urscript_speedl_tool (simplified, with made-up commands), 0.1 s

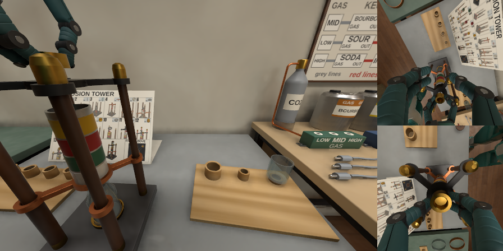R -192 -23 196, 2 100 0, -6 0 -100, 32, tips 0 -25 145, 12 25 147, -12 24 147. L -341 -126 257, -1 100 0, 43 1 90, 34, tips 0 26 146, 12 -25 147, -12 -25 146. Base. Head 1 23. Camera 1076, 0 39 92, 100 0 0

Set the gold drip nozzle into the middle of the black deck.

right: speedl(in_tool([-0.001, 0.002, 0.023, 0.00, 0.00, 0.00]), a=5)
right: rq_move(221)
right: set_thumb([0.000, 0.000, 0.000])
right: set_index([0.000, 0.000, 0.000])
right: set_middle([0.000, 0.000, 0.000])
left: speedl(in_tool([0.000, 0.000, 0.000, 0.00, 0.00, 0.00]), a=5)
left: rq_move(188)
left: set_thumb([0.000, 0.000, 0.000])
left: set_index([0.000, 0.000, 0.000])
left: set_middle([0.000, 0.000, 0.000])
set_base([0.000, 0.000, 0.00])
set_head([0.00, 0.00])
